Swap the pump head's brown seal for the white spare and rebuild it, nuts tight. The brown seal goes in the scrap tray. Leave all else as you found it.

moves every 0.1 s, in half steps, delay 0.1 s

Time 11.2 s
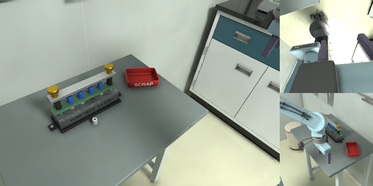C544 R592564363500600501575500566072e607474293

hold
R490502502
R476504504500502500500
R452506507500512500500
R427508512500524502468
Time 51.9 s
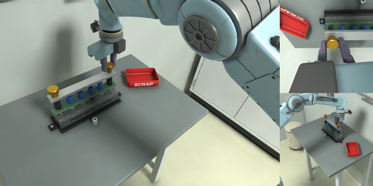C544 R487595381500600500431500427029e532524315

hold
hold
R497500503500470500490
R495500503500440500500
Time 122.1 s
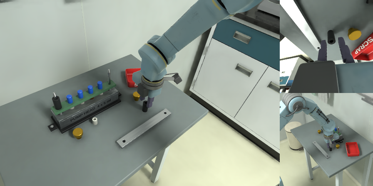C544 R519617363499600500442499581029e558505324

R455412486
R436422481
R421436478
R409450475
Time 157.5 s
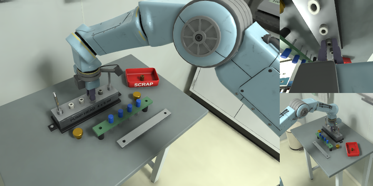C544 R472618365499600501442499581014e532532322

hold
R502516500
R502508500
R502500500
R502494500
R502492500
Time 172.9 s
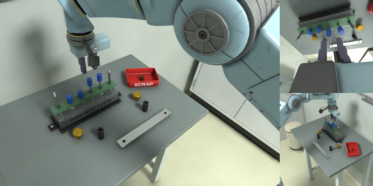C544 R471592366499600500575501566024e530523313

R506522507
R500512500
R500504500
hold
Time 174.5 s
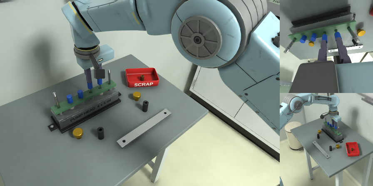C544 R472601367499600501575500566024e529526314

R502548500
R500542500
R500532500
hold
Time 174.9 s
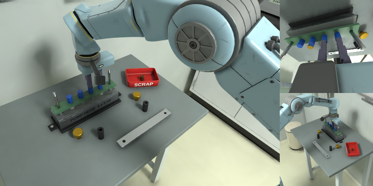C544 R472606367499600501575500566024e529528315

hold
R500514500
R502496500
R506470499
R514444499500500500504
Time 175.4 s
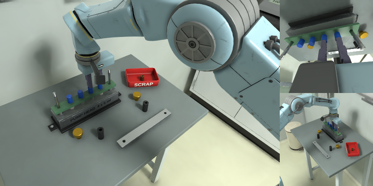C544 R472603367500600500575500566024e529526315

R543438498
R573450497500502500500
R596470495
R606494495500502500500e554428485
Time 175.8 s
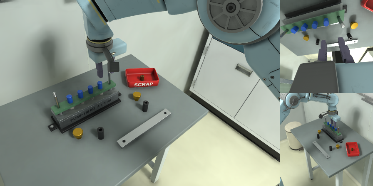C544 R487593366499600500576500566028e539510311

R603520494
R599538494500502500500
R585558496
R571574497500502498500
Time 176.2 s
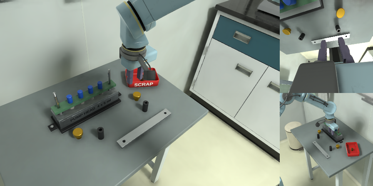C544 R508601364499600500576501565028e548502311

R547578497
R526572498
R510550500
R504532499
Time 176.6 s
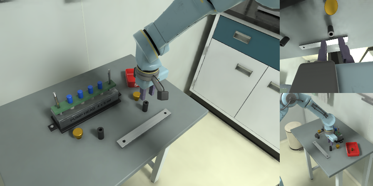C544 R514615363500600500577500564028e547506316

R500516500
R500504500
hold
hold
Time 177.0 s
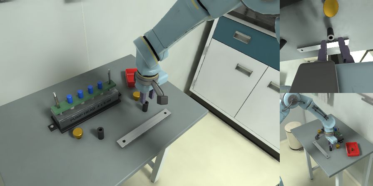C544 R515617363500600500577500564028e547508317

R498510500
R498520500
R500528500
R500530502
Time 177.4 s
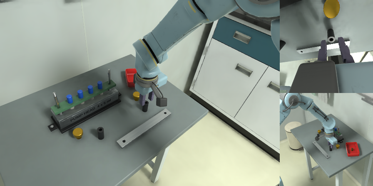C544 R514621363500600500577500564028e546510318

R503524503
R505514505
R505506503
hold
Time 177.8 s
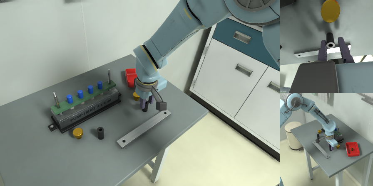C544 R515624364500600500577500564028e545512320

hold
R500500500500502500472
hold
hold
hold
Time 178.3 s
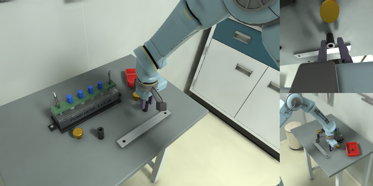C544 R515625364500600500577500564019e545512320

hold
hold
hold
hold
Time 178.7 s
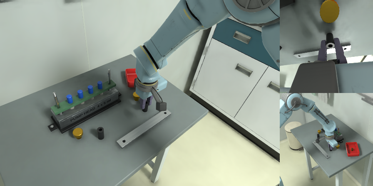C544 R515625364500600500577500564018e545512320

R500488500
R498470500
R488446503
R475428508
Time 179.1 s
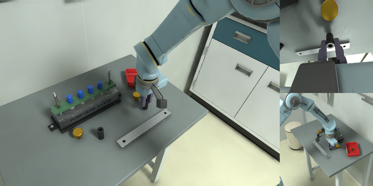C544 R514618364500600500577500564018e546508318

R460420514
R447422519
R438426523500502500500
R432432525
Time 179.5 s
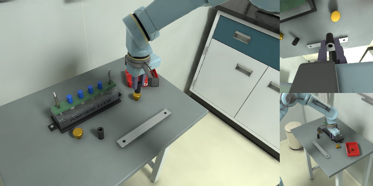C544 R504601368500600500578500563018e545506314

R426440526
R426450526500502502500
R432464525
R443480520
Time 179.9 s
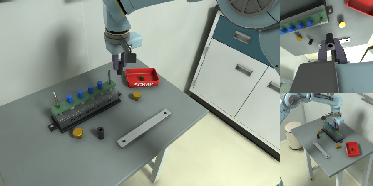C544 R490590374499600501578500562018e541511315

R462496513
R481508507
R495508503
hold
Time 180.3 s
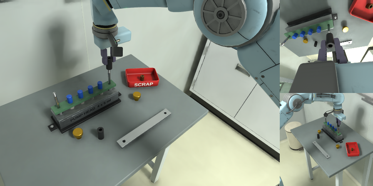C544 R483590376499600500578500562018e537519318

R500500500
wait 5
R500508500
R500518500498500499500
R500530500
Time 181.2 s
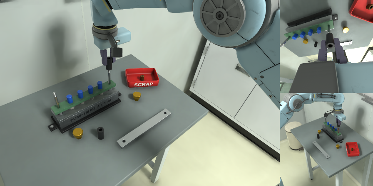C544 R483591376499600500578501562018e536520318

R500536500500500500500
R500536500
R500536500
R500536500
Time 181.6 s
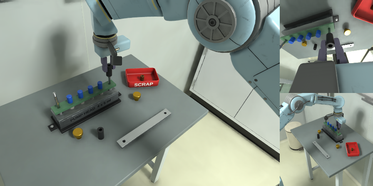C544 R483599376499600500578501562018e535523319

R500536500
R500530500
R500522500500500500510
R500512500
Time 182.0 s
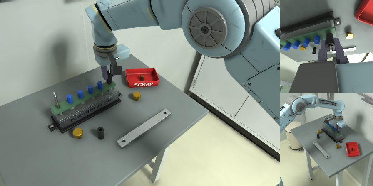C544 R483606376499600500578501562018e534526320

hold
hold
hold
hold
R498492499
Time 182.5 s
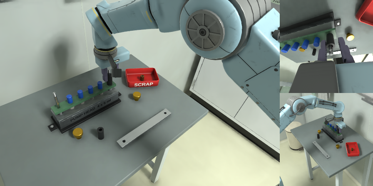C544 R483607376499600500578501562029e534526320

R497480497
R497464497
R499452496
R501448479500498500500
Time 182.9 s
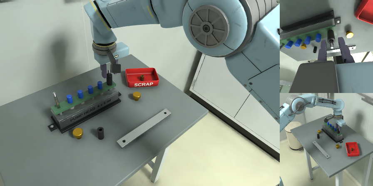C544 R482599376499600500578501562029e535523319

R499452455500496500500
R499466426500490500500
R499482410500484500500
R499500403500480500500
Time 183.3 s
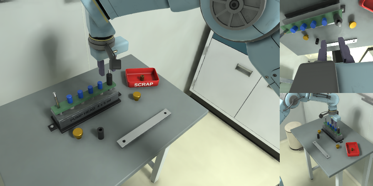C544 R482592362499600500574501568029e537511309

R499516403500476500500
R498534408500476500500
R500548414500478500500
R499562428500480498500
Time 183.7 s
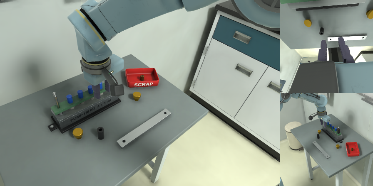C544 R481599341499600500561501579029e537504300

R499574445500482498500
R500572465500488500500
R502560481500494500500
R501542494
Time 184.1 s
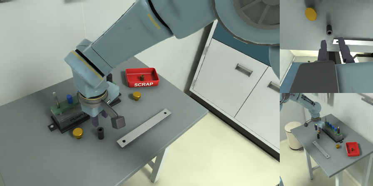C544 R481614333500600500553500585029e532509299

R500526498500498500500
R500512500
hold
hold
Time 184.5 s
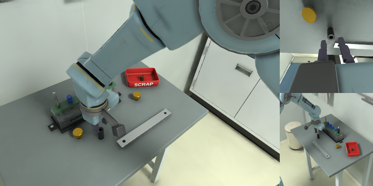C544 R481617332500600500552500585029e531511300

hold
R500508500e495506495
R500520500e489512498
R498528500e489516505
R500530502e489518507
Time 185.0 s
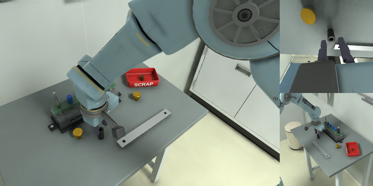C544 R481621332500600500552500585029e529513300

R501524504
R503514503
R503506503
hold
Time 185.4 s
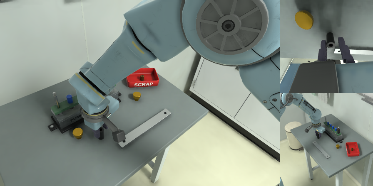C544 R481624333500600500552500585029e528515301

hold
R500500500500500500471
hold
hold
hold
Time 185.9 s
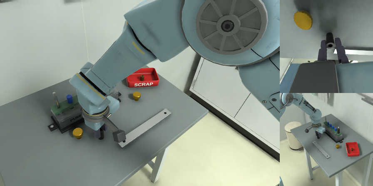C544 R481624333500600500552500585018e528515301

hold
hold
hold
hold
R498488500
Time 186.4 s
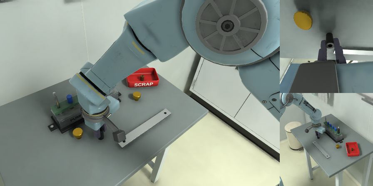C544 R481624333500600500552500585017e528515301

R496472501
R485452506500494500500
R470436511500488500500
R456426515500478500500
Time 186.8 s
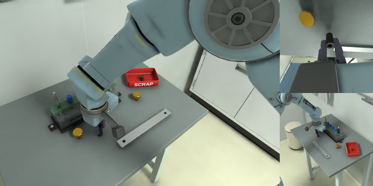C544 R480619334499600500551500586017e530513300

R447426519500470500500
R440428523500466500500
R436434524500464500500
R434438524500468500500
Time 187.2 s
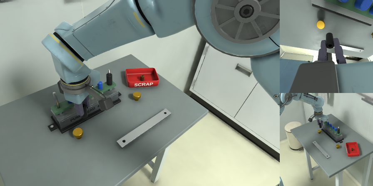C544 R467601339500600500529500596017e529514302

R432444525498472500500
R439458521498480500500
R449472519500488500500
R466490512
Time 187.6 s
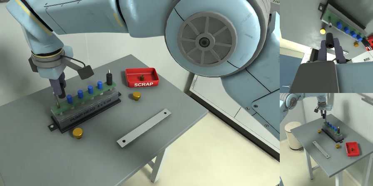C544 R455590344500600499511501599017e525523304

R483506506500498502500
R495508503
hold
hold
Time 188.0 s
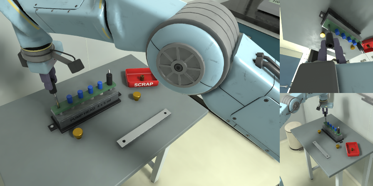C544 R450590346499600500509500600017e521531306

hold
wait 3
R498508500500500498500
R498518500
R500530500
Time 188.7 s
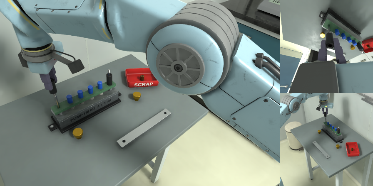C544 R450591346500600500509500600017e521533306

R502536500
R500538500
R500538500
R500538500
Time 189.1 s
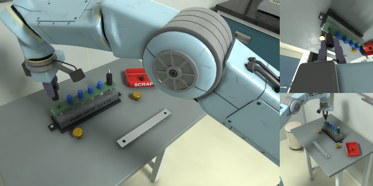C544 R450597346500600499509501600017e520534306

R500536500
R500530500
R500522500502500500511
hold
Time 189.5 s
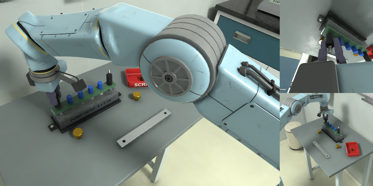C544 R450606346500600500509500600017e519537307

R500502500500500500500
hold
hold
hold
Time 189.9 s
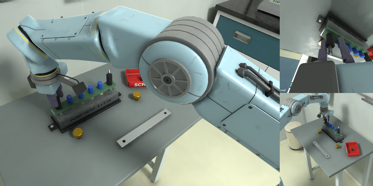C544 R450606346500600500509500600029e519537307

R499490496
R499480494
R501464496
R508458500
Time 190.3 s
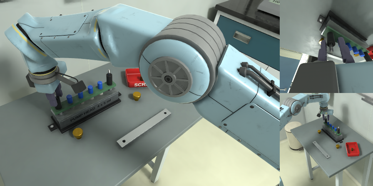C544 R450604345500600500509500600029e519536306

R531474501500498500500
R560498500500492500509
R582514501500484500500
R593522500500476500500
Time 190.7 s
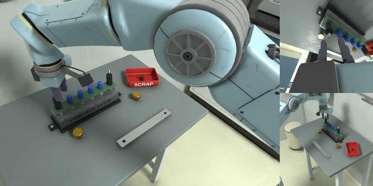C544 R459600345500600500504500600029e528521306

R598526499500468500500
R600528498500460500500
R603532500500456500500
R603536500498454500500
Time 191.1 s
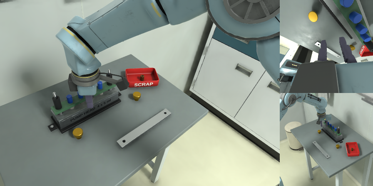C544 R478605344499600501482499598036e537510309

R600536498498454499500
R600538498500456498500
R597538499500462500500
R593540500500468500500
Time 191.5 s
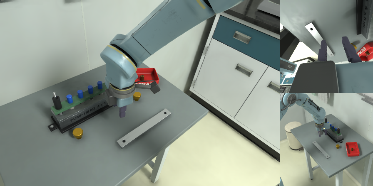C544 R502614343499600500447500585038e551503316

R581540501500476500500
R564538499500486500500
R541530500
R521522501
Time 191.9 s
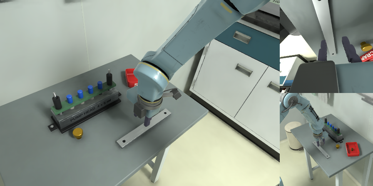C544 R519622343499600500434499575038e556503320

R508512500500500500500
hold
R500500500
hold
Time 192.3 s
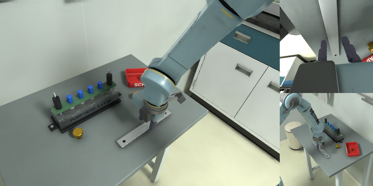C544 R520625343499600500434499575038e556504321

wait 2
R500508500
R500516500
R500522500
R500522500
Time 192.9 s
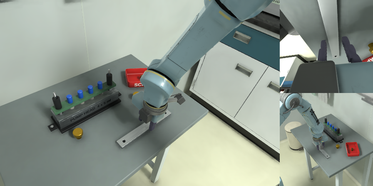C544 R520627343499600500434499575038e554506322

R497516503
R495510505
hold
hold
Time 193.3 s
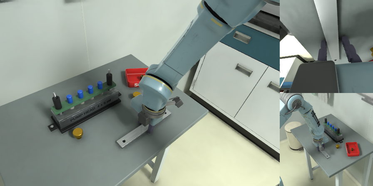C544 R520630344499600500434499575038e553508323

R500498500500500500462
hold
hold
hold
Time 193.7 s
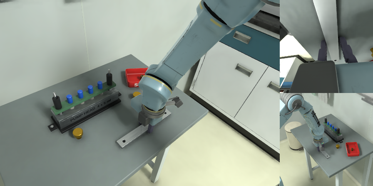C544 R520630344499600500434499575028e553508323

hold
hold
hold
hold
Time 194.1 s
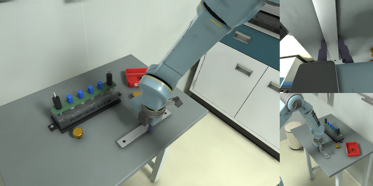C544 R520630344499600500434499575027e553508323

R498488500
R495472503
R475452508
R454436513
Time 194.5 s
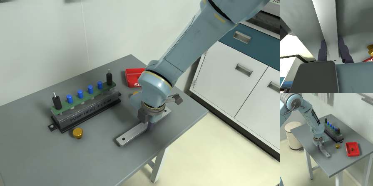C544 R517624345499600500434499575027e555505321

R436430517
R427434522
R420438526
R420444526
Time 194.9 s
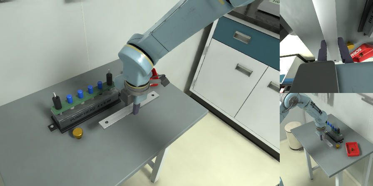C544 R504611349499600500434500575027e555503319

R417448524
R413450525
R412452526
R416458527
